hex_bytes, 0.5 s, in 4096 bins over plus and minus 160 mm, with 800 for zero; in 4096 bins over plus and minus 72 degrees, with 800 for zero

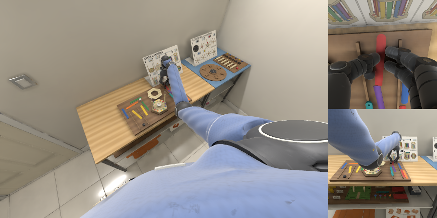R 13 836 901, 1 100 -1, 88 0 48, 8, tips 0 -16 177, 15 14 178, -15 15 178. Base. Head -20 55. Camera 879, 0 82 57, 100 0 0

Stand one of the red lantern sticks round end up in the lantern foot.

800800800800800800FFF8008727FC800794801800795802800800800800800
